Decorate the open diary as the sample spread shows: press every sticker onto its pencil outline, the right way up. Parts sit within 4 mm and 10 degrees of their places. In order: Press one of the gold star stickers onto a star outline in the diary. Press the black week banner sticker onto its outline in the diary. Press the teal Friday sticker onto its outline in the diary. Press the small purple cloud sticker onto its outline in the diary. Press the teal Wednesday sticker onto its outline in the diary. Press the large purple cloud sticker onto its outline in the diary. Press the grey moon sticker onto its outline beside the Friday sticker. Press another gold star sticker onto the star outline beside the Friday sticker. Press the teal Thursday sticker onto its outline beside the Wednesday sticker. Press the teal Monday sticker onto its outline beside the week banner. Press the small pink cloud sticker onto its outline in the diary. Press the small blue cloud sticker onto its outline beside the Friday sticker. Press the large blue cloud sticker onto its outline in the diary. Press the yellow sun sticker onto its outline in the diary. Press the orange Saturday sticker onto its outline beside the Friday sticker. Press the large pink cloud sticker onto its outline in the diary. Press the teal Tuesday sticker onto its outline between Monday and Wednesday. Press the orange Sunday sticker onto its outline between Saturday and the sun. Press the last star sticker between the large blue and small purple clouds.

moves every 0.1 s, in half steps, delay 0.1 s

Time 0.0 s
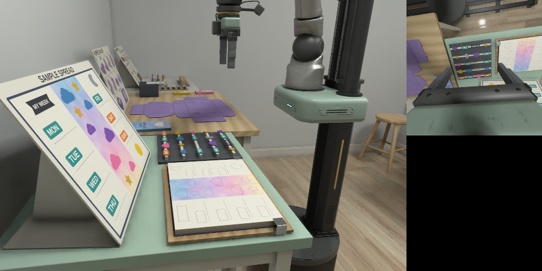C520 R518525472500600500513500401110e579425524

hold
B500503500
B500512500
B499524500
B498536499
B499546499
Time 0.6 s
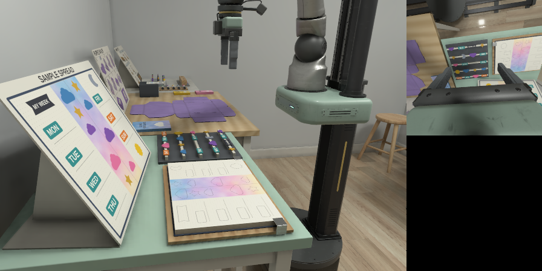C520 R519525465500600500513500401110e580425519

B499553499
B497558499
B497562499
B498564499
B498562499
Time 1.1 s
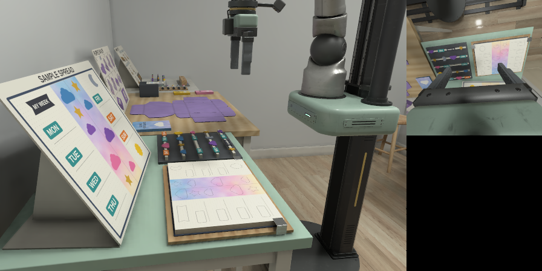C520 R524525431500600500512500401110e586425482

B498558499
B498552499
B498545499
B498536499
B499524499
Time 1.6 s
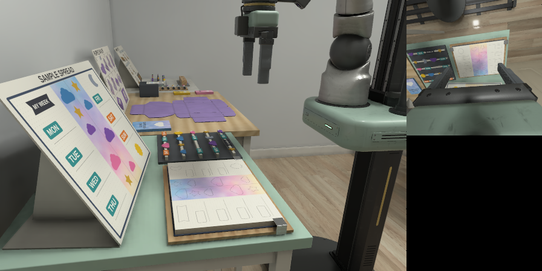C520 R528525406500600500512500401110e590425459

B500512500
hold
hold
hold
hold
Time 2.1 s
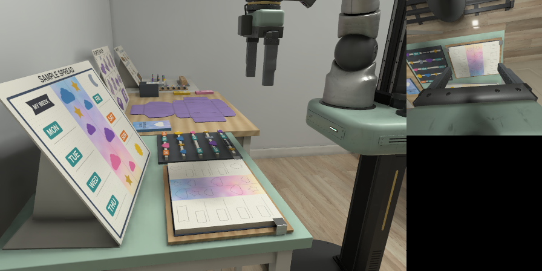C520 R529525402500600500512500401110e591425452

hold
R498520520500516500460
R495544544500534500460
R493560562500548500460
R492570572500558500461
R492576576500560500500
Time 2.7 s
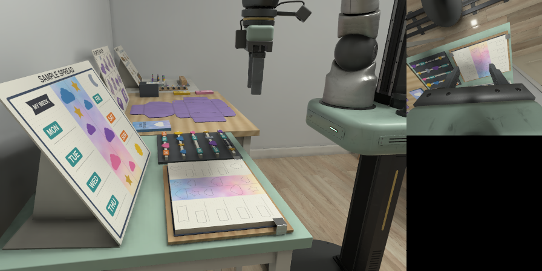C520 R528536412500600500483500401046e589425453

R492576578500560500500
R492576578500562500500
R492576576500562500500
R492576576500560500500
R492576578500560500500
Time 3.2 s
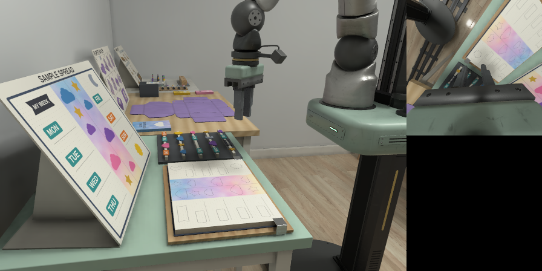C520 R525555431501600500435500424031e582428451

R492576578500560500500
R492574574502560500500
R493570566502552500500
R495564552500542502500
R496546534500528502500
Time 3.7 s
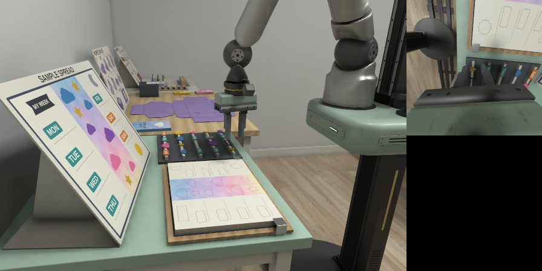C520 R523576451501600500405501470031e565437449

R498526518500514500500
R499510506
hold
R500500500
hold
R500502500
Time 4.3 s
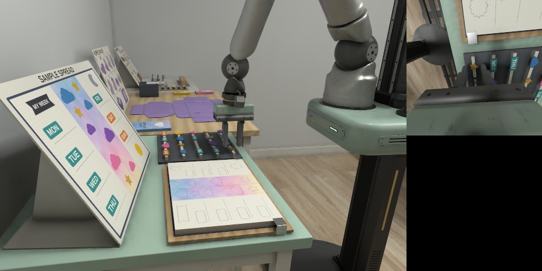C520 R523583456500600500401500483031e558441451

R500510500
R502518500
R502516500
R500508500
hold
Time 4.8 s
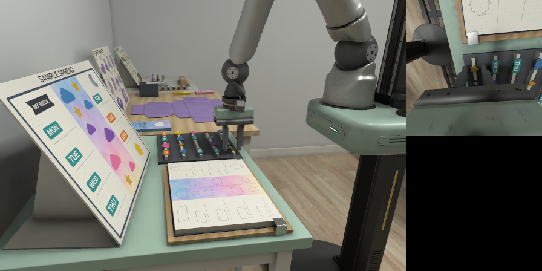C520 R523586456500600500401500483031e556443451

hold
R500500500500502500486
hold
hold
hold
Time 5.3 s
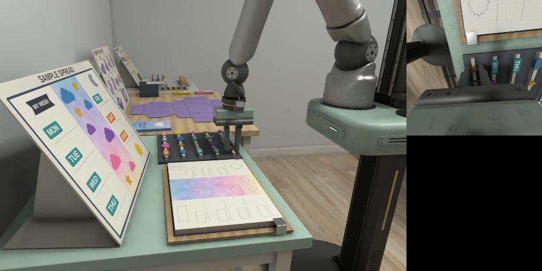C520 R523586456500600500401500484021e556443451

R500498500
R500488500
R502478496
R505474472
R506474446
R506480422
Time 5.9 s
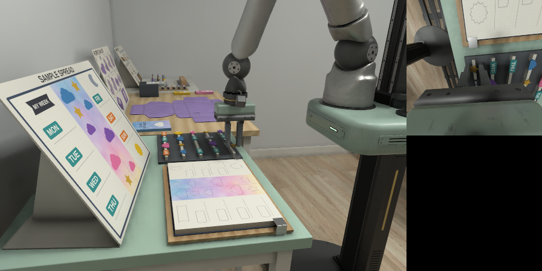C520 R523581452500600500401500484021e560441450

R508486408
R511494401
R511500401
R511500401
R511500401
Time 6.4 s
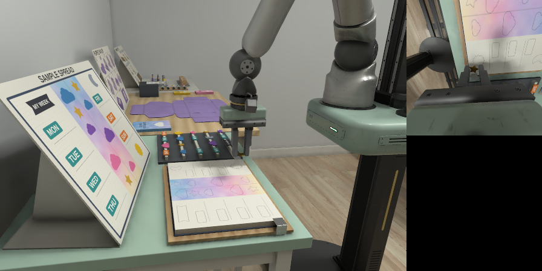C520 R526579426501600500401501484021e570442434

R509500400
R508502402
R509512414
R507522432
R505524456
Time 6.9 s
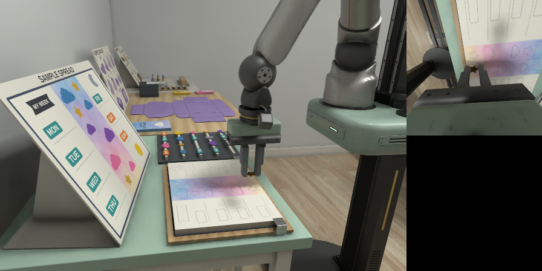C520 R529581401500600500401501484021e577447420

R503520476
R501512492
hold
hold
hold
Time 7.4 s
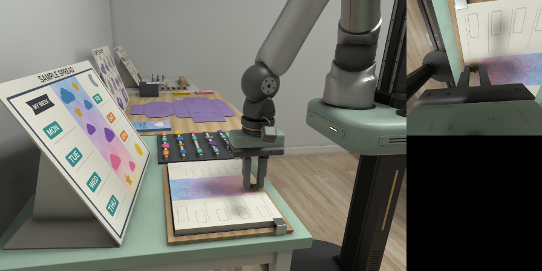C520 R529584396500600500401500484021e577451416

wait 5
R500504500
R500508500500498500510
R500508500500498502503
R500504500500500502496
R500500500
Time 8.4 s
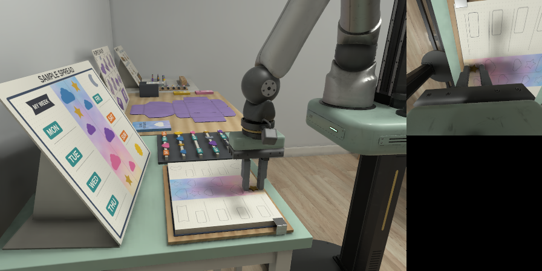C520 R529586396500600500401500483027e577452416

hold
R500492500
R500488500500500500473
R500492500
hold
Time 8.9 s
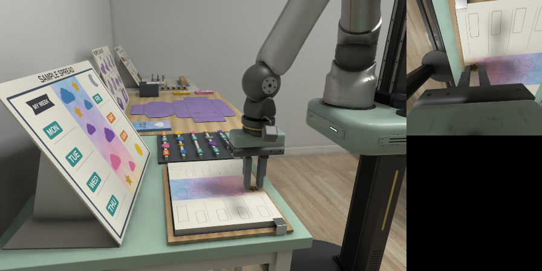C520 R529584396500600500401500484003e577451416

hold
hold
R500508500
R500516500
R500512500
hold
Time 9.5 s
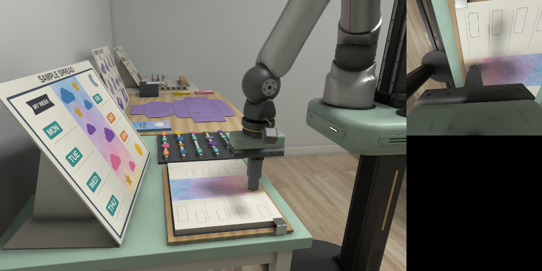C520 R529585396500600500401500484000e577452416

R500508502
hold
R500506502
R500494500
R499482506500500500527
R497474528500500500500
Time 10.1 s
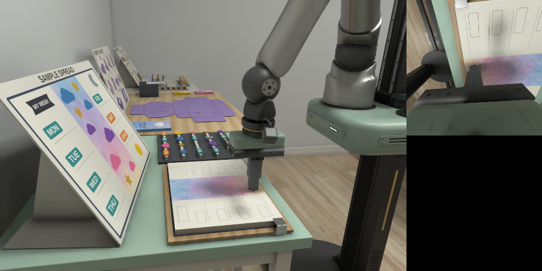C520 R529585396500600500401500484000e577451416

R494474556
R491480582
R490488597
R489494603
R487498603
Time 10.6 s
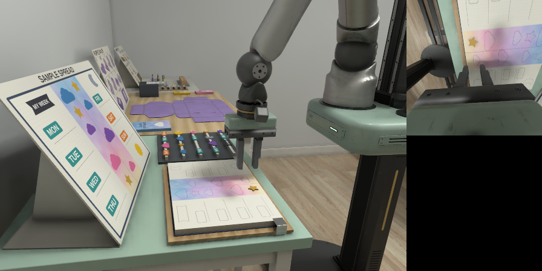C520 R527579413500600500401500484027e574444426

R487500603
R489500603
R489500603
R489500605
R489500605
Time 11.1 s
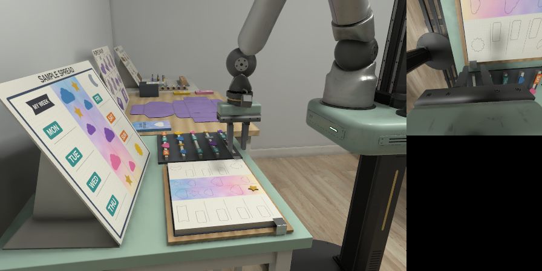C520 R524579442500600500401500483027e566440443

R489502601
R491508588
R490514571
R493518546
R497518524
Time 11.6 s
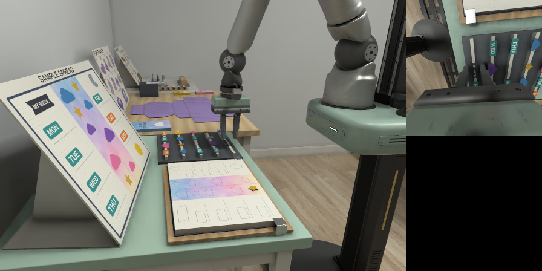C520 R521580468500600500401500483027e558439458

R499510510
hold
R500500500
hold
R500502500
R500510500
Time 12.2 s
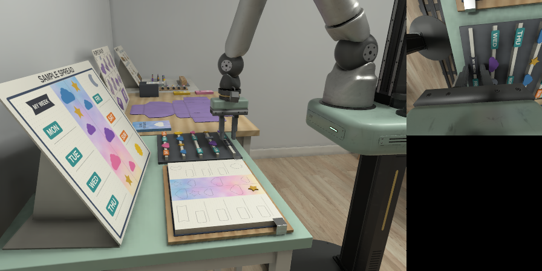C520 R520583471500600500401500483027e555441461

R500518500
R500516498
R500508498
hold
hold
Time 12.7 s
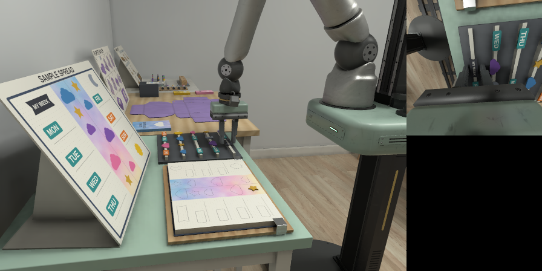C520 R520586471500600500401500483027e553443461

R500500500500500500486
hold
hold
hold
hold
R500490500
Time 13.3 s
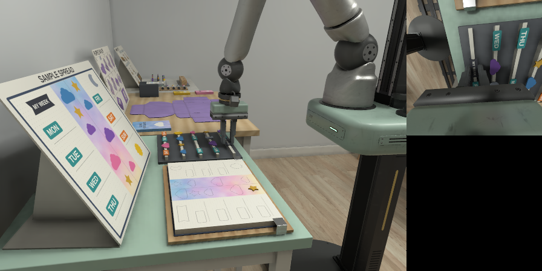C520 R520586471500600500401500484017e553443461

R498478496
R493472473
R484474444
R475482417
R470488402
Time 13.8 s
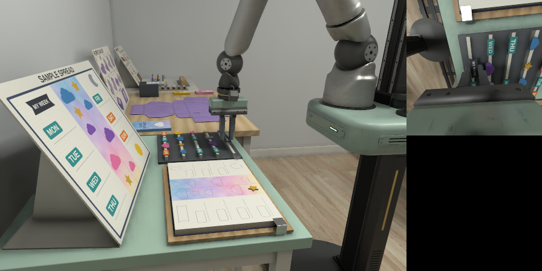C520 R519581465500600500401500484017e558440456

R469494394
R467500394
R467502394
R469500396
R469500396
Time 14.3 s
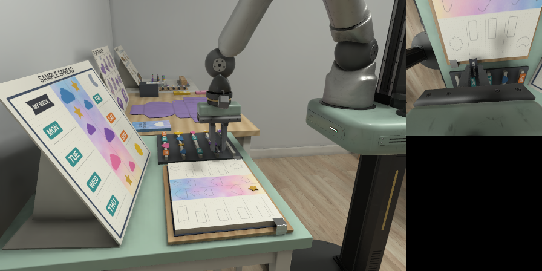C520 R510579436500600500401500484017e561446437

R467500396
R467500394
R469500394
R469500394
R469500396
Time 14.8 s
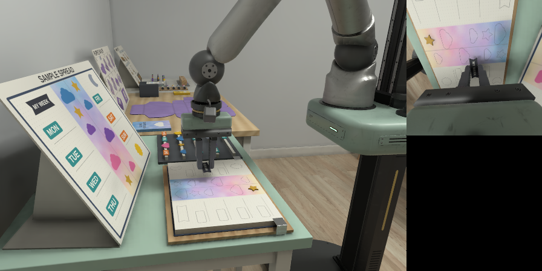C520 R501579407500600500401500484017e563456422

R467500396
R469502398
R473512411
R478522427
R485524454
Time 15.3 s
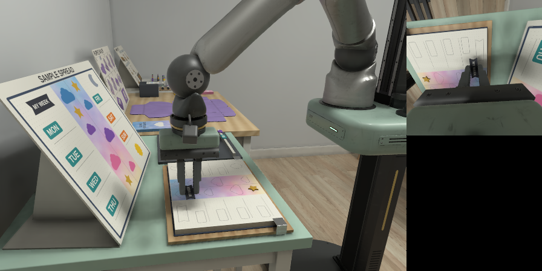C520 R493580379500600501401500483017e561471411

R492522477
R497512492
R498504498
hold
hold
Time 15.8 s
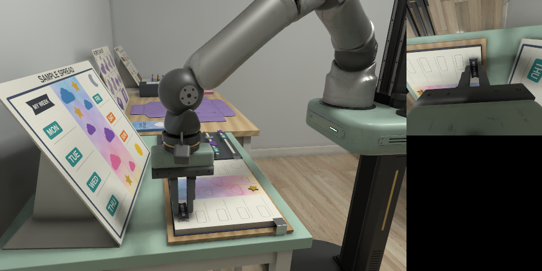C520 R491584372500600500401500484017e559478408

R500506500
R500510500500500500510
R498506500500500500503
R500502500500500500496
hold
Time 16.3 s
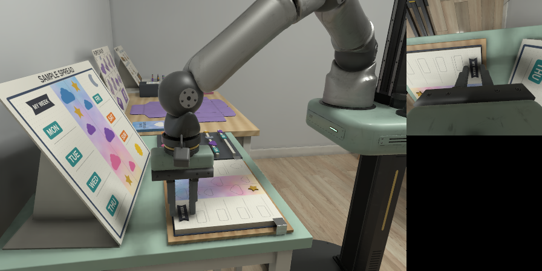C520 R491586372500600500401500484025e559479408

R500500500
R500492500
R500488500500500500477
R500490500
hold
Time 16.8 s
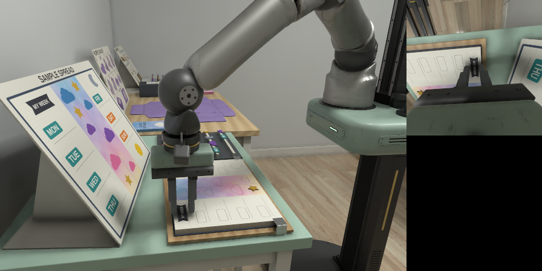C520 R491584372500600500401500484023e559478408

R500500500
R500502500
R500510500
R500516500
R500512500
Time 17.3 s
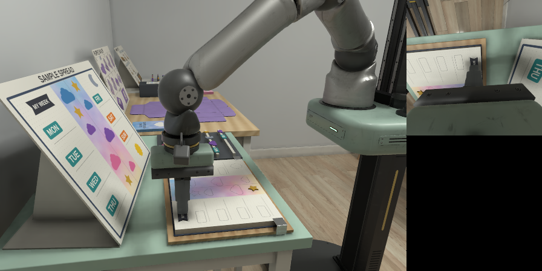C520 R491585372500600500401500484000e559479408

hold
hold
R500496500
R502482504500500500525
R507472529
R514472558
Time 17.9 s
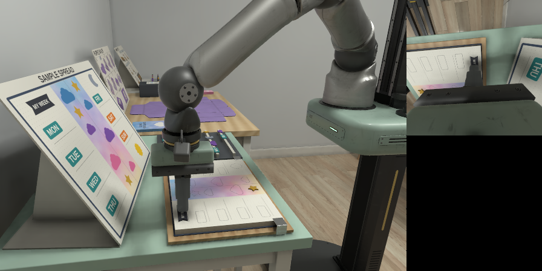C520 R491583373500600500401500483012e559478409

R519480582
R524488599
R527494607
R527498609
R527500607
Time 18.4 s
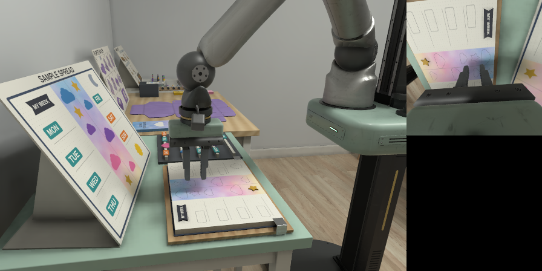C520 R497579398500600499401499484025e562461418

R527500607
R527500607e498466542
R527500607
R527500607
R527500607
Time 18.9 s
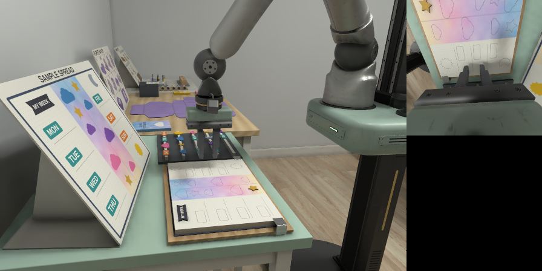C520 R505579428500600500401500483025e561450431

R527500607
R527500605
R527500607
R525500607
R525500607
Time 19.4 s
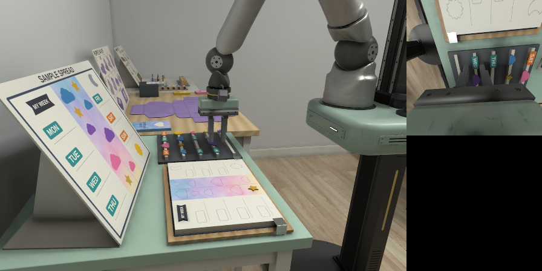C520 R512579462500600500401500483025e557442452

R525500603
R524506593
R520512575
R511518547
R505518525
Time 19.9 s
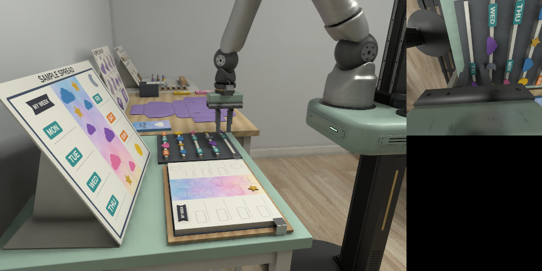C520 R518581483500600500401500484025e555440466

R501512510
R502504502
hold
hold
R500510500
R500518500
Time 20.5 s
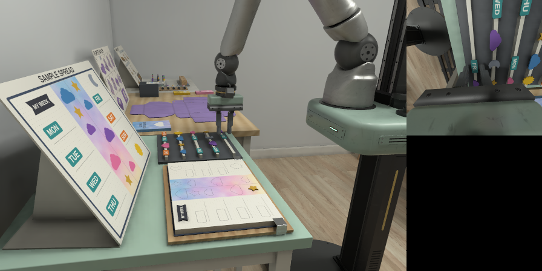C520 R518583485500600500401500484025e553442469

R498516502
R498508500
hold
hold
R500500500500500500486
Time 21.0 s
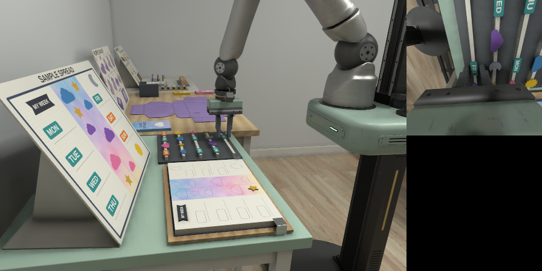C520 R518586485500600500401500483025e550444470

hold
hold
hold
R500498500
R502490500
R500480496
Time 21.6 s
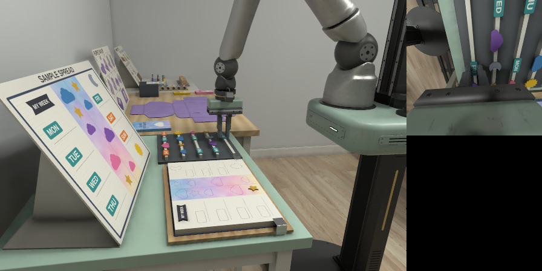C520 R518586485500600500401500483015e550444470

R491474475
R479474450
R470480424
R465488410
R464496404
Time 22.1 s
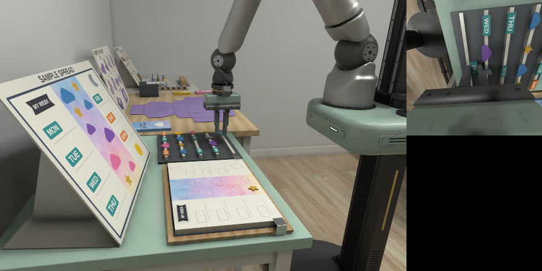C520 R514580475500600500401500483015e555441460

R464498402
R462500403
R462500403
R464500404
R464500404
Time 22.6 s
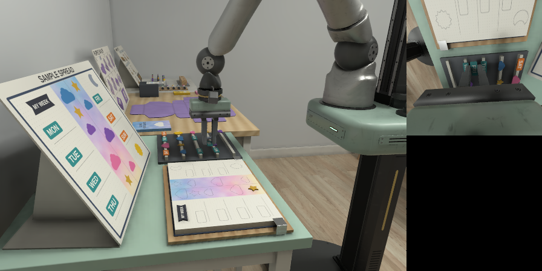C520 R504579448500600500401500484015e556447443

R464502404
R464502406
R468512418
R475522435
R483524456
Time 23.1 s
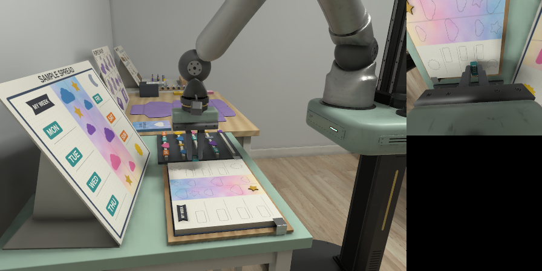C520 R495580422500600500401500484015e557456429

R490520477
R497512492
hold
hold
R500504500
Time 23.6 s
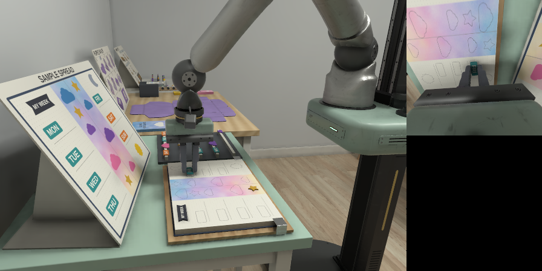C520 R492584416500600500401500484015e555461425

R500510500500500500510
R500508500500500500503
R500502502500500500504
hold
R500498500
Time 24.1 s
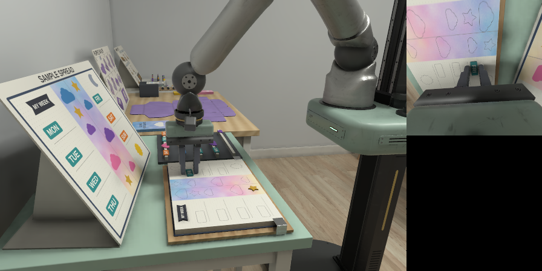C520 R492586416500600500401500484021e554462425

R500494500
R500488500
hold
hold
R500500500500500500479
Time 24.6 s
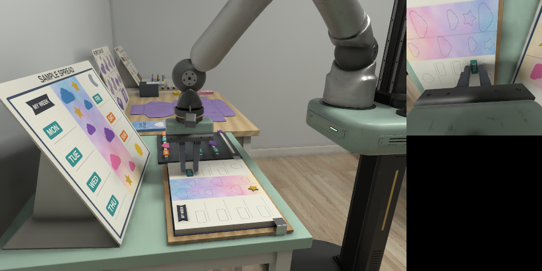C520 R492584416500600500401500484021e555460425

hold
hold
hold
hold
R500508500
R500516500
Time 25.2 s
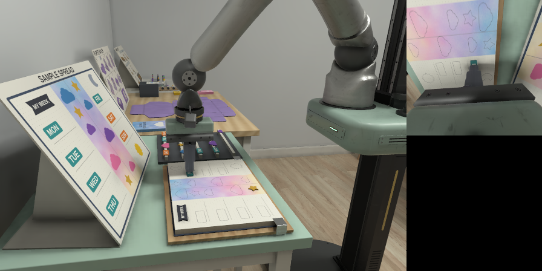C520 R492584416500600500401500484000e555460426

R500514500
hold
hold
R500496500
R502482504500500500526
R507472527
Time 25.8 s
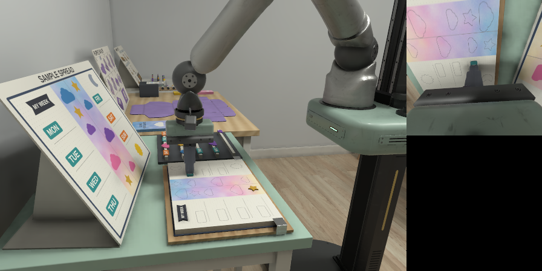C520 R492585416500600500401500484000e554461425

R514472554
R522480579
R528488593
R529494602
R529498602
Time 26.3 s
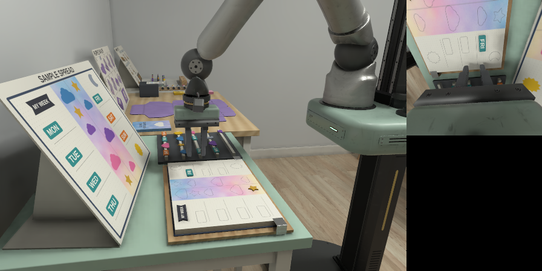C520 R497579432500600500401499483026e556452435

R530500600
R530500600
R527500601
R527500601
R530500600
